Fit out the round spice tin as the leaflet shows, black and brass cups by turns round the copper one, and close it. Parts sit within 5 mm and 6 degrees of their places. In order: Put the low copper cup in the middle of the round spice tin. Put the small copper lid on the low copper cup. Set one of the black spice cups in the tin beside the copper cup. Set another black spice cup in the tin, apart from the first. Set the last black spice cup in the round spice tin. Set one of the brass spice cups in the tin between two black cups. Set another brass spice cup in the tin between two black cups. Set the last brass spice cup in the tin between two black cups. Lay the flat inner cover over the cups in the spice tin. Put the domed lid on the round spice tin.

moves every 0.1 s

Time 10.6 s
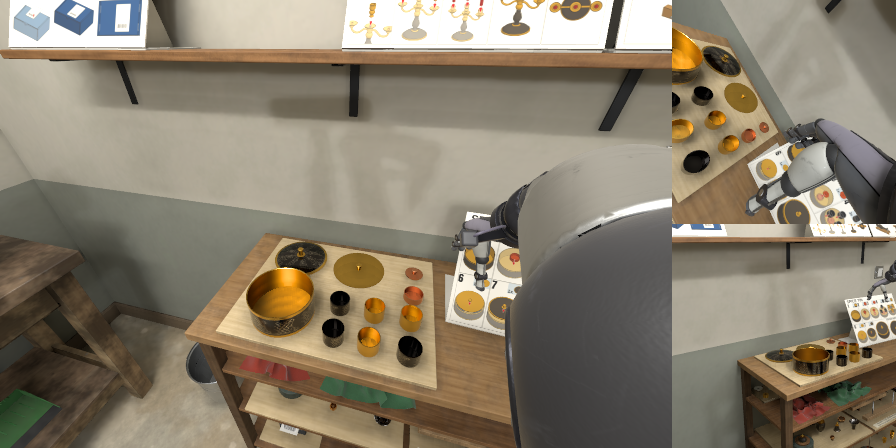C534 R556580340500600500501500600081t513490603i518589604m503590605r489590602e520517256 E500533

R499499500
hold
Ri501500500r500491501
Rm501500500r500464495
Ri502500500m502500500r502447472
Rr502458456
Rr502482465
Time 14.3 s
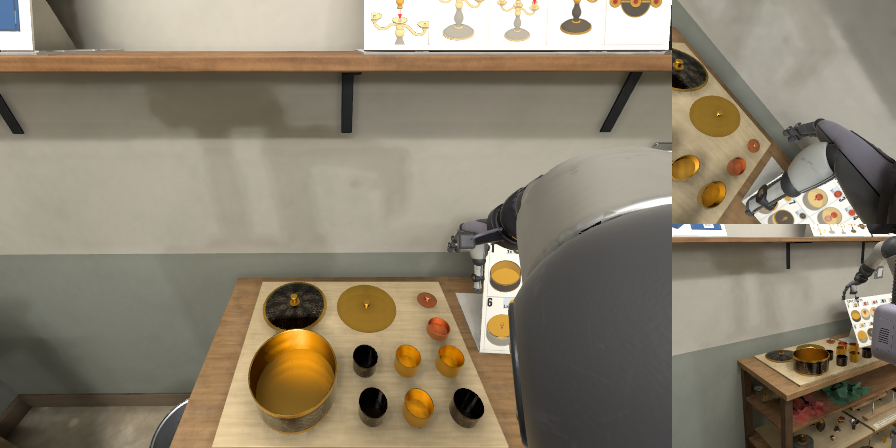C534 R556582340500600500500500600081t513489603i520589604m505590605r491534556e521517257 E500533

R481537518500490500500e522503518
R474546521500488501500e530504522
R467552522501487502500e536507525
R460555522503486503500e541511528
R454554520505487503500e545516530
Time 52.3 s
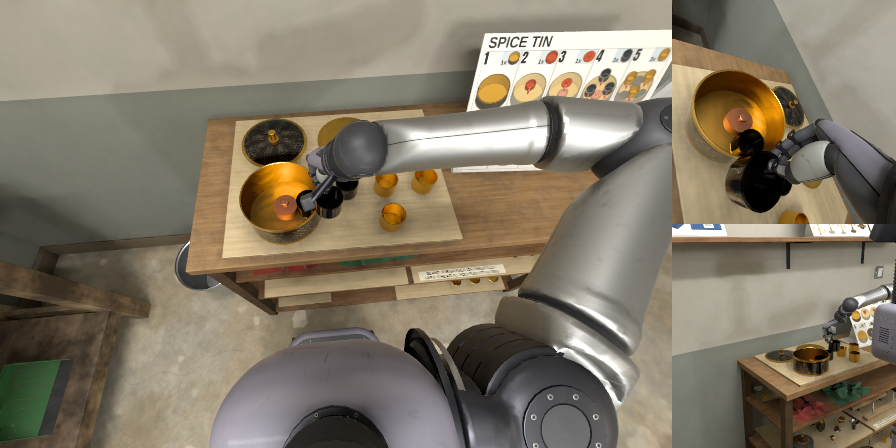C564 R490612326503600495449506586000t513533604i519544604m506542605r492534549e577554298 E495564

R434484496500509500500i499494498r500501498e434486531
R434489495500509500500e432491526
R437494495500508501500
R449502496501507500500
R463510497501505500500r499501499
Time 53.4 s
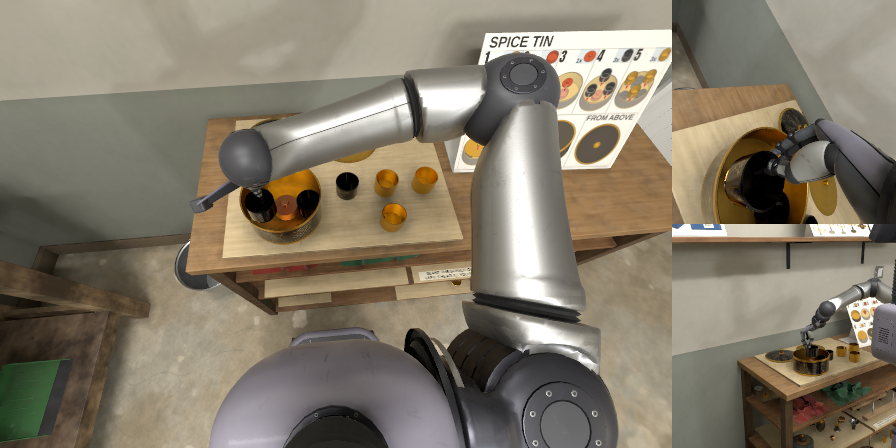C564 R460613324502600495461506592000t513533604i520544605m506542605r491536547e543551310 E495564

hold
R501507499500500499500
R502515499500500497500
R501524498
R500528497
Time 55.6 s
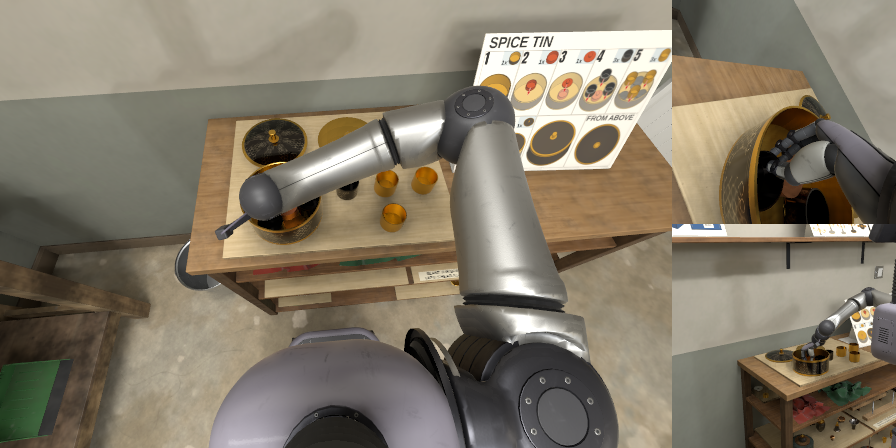C564 R461634323505600495461507592002t513530604i520547605m505544605r491537547e539562312 E495564

R500483499t500488500i500512500m500515500r500499504
R501476500t499490500i500511500m500514500r501497505
R507467502501501500500r501498505
R514464504502503500500i499504500r500499504
R526469507505509501500t500499500r500500504e526484494
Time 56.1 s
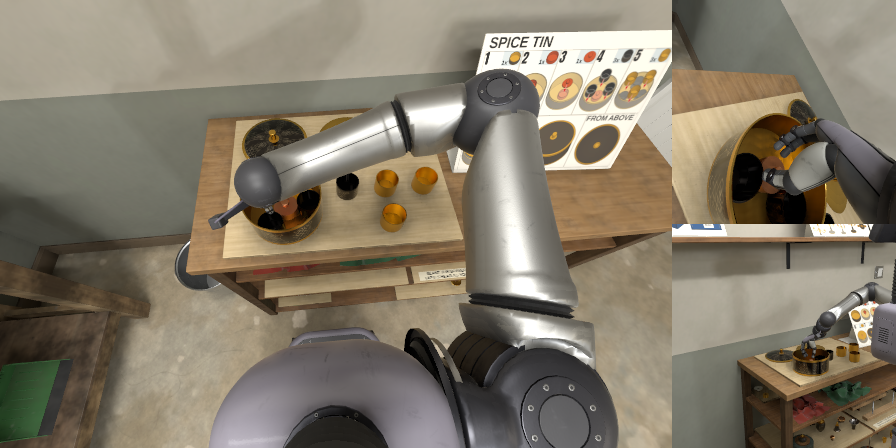C564 R463623324504600496462506592026t512520605i520559605m505559605r492534553e543555311 E495564

R537479510509514501500
R547490513511518502500
R553498515512519502500
R557504516512519502500e540503490
R558507516512518502500e540508489
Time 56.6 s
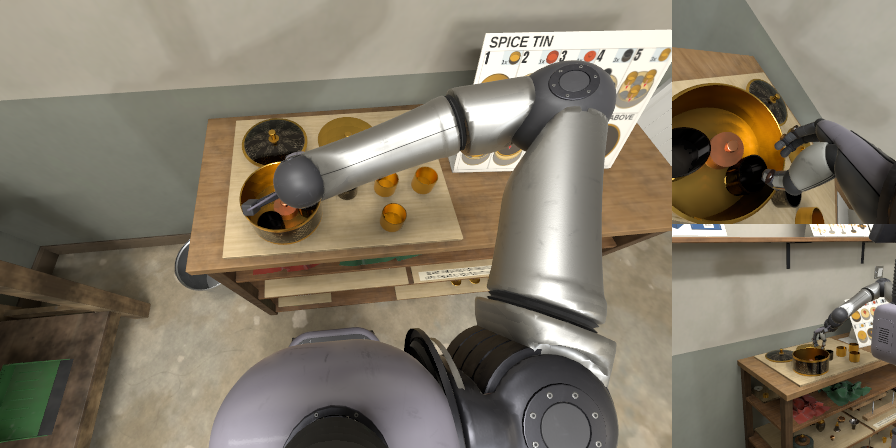C564 R483618330502599510486490599028t513519605i520560605m505559605r492534555e557552307 E495564

R556511516512518502500
R551515515511518502500
R538520511509515502500
R525522507506510501500
R512519503504505500500
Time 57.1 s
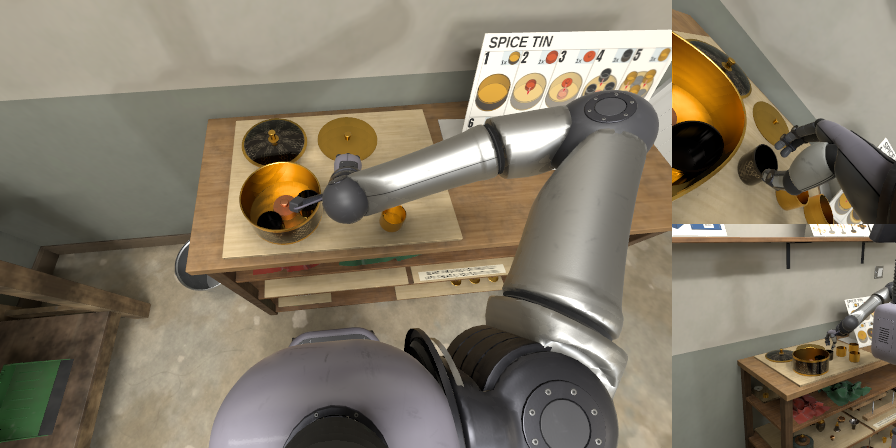C564 R503625337503597524510475596028t513519605i520560605m505559605r492534555e569558304 E495564

R505513501
R500507500
R499503499
hold
hold
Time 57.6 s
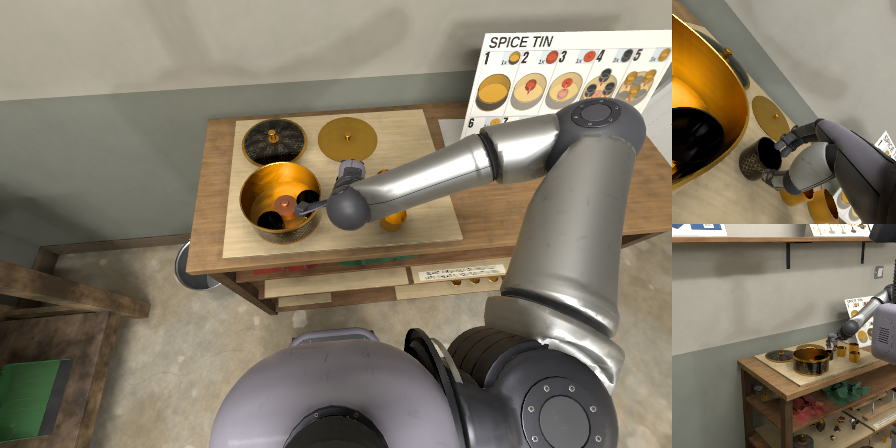C564 R505629337504596526512474596028t513519605i520560605m505559605r492534555e569560304 E495564

R499504499t500505500i500496500m500495500
R499509499t500506500i500495500
R499513499i500495500m500494500
R498513500t500505500i500495500m500494500
R499512500t500504500i500495500m500494500e499510502
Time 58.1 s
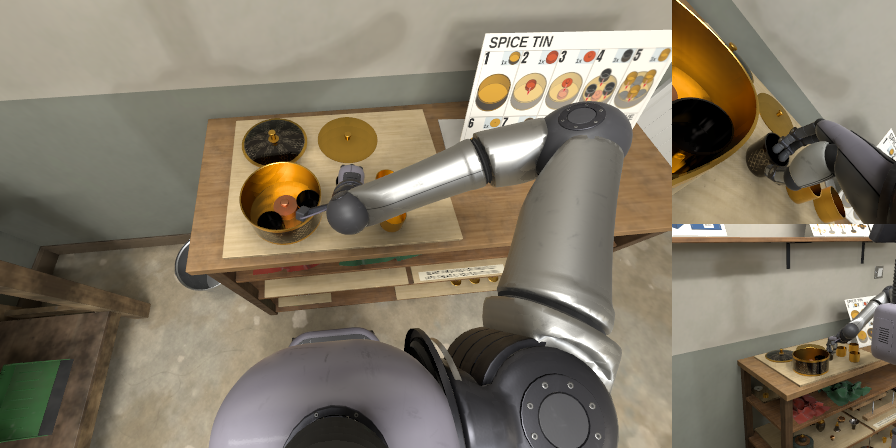C564 R505633337504597526512474596014t513526605i520553605m505551606r492534555e568562305 E495564

R499510500t500504500i500495500m500494500
R499507499t500505500i500495500m500494500
R499503499t500505500i500495500m500494500
Rt500505500i500494500m500495499
Rt500502500i500494500m500499499
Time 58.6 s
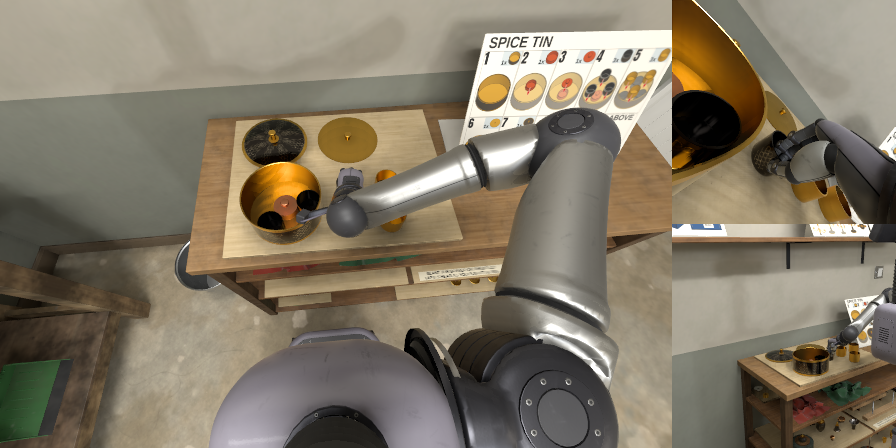C564 R505636337504596526512474596002t513531605i520546606m505545606r492534555e567564306 E495564

Rt500504498i500498499m500497498
Rt501509497i499497498m500495498r500500498
Rt501508497i499498498
Ri500500498r500500497
R500493499t501509497i500501499
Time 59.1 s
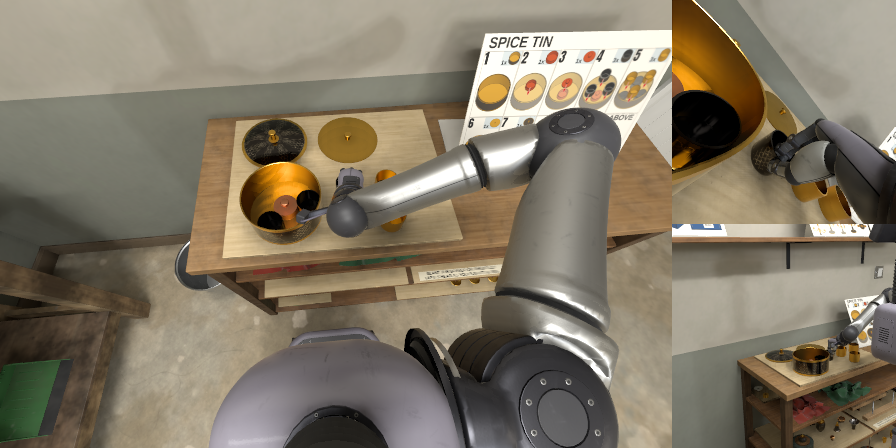C564 R505636337504597526512474596000t513532604i520544606m506544606r492534553e567564306 E495564

R500485500r500500498
R499473500
R497463499t500506498i499496498r500500498
R488453498
R477448498e490474499
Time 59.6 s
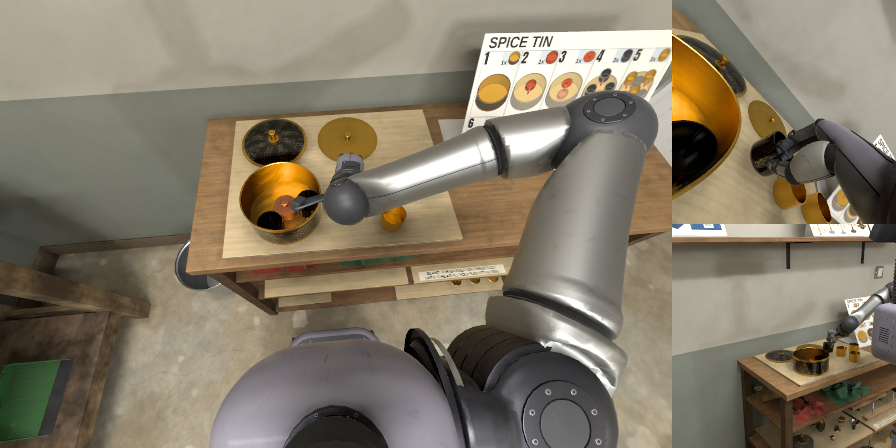C564 R503622337503596526512474596000t513532604i519546605m506544606r492534550e569557304 E495564

R461454497500501500500t500508498m499495497r500501498e471478507
R447466496t500509497e455486514
R437479495r500501498
R433489494
R433494494i499496499m499494497r500501499
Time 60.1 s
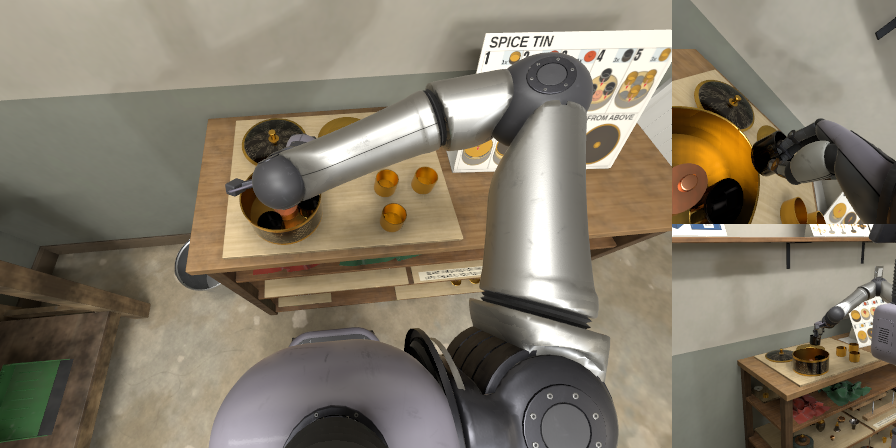C564 R479610336504597526513474596000t513533604i519546605m506544606r492535548e550551309 E495564

R436497494
R447502495e450507502
R460506496500499501500e463512501
R477508497e480511501
R490508498e489506500
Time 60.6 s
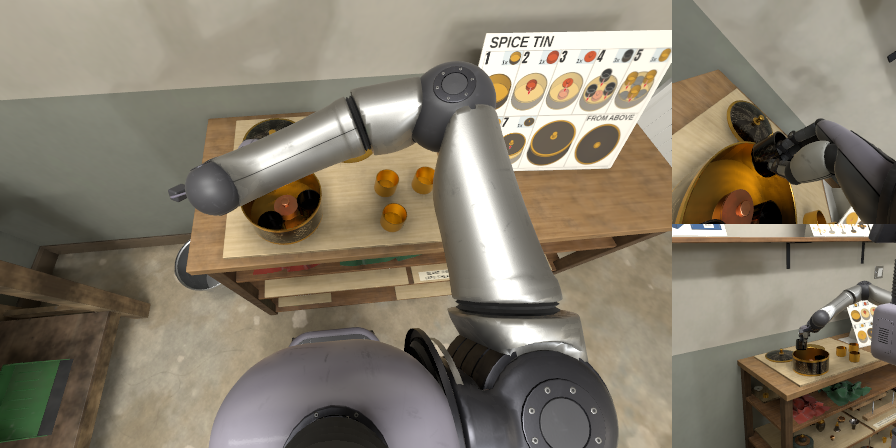C564 R461612334503597525512475596000t513533604i519546605m505544606r492536547e529554310 E495564

R498505499e496503500
hold
hold
hold
hold
R498507500504500495500
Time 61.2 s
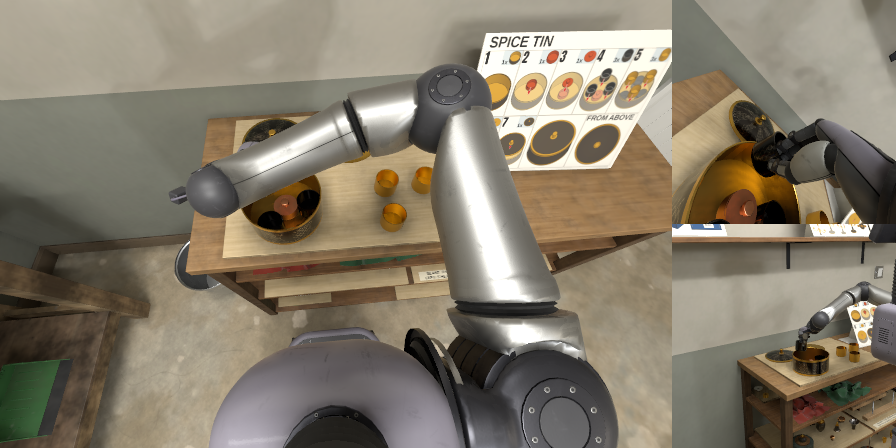C564 R460613334503597525512474596000t513533604i519546605m505544606r492536547e528554310 E495564

R496514501507500491500
R495523501506500491500
R496527502
R498530501
R500530500
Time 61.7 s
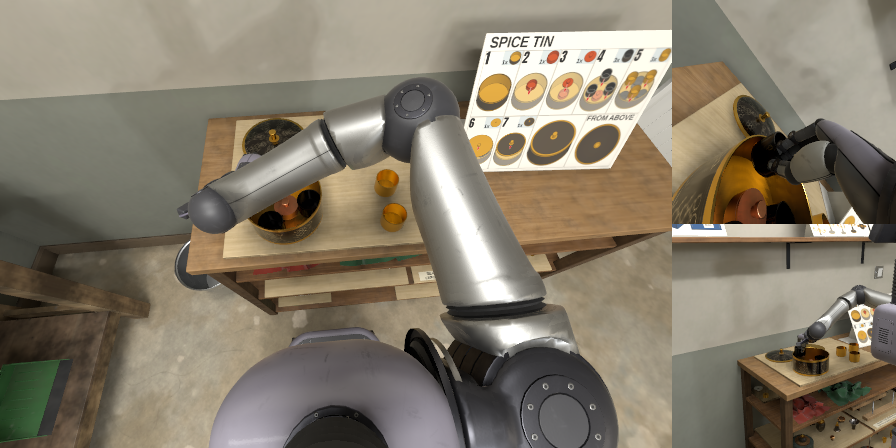C564 R459622335512594531510468594000t513533604i519546605m505544606r492536547e521558310 E495564

R500530499
R500528499
R500523499
R500518499
R500510499
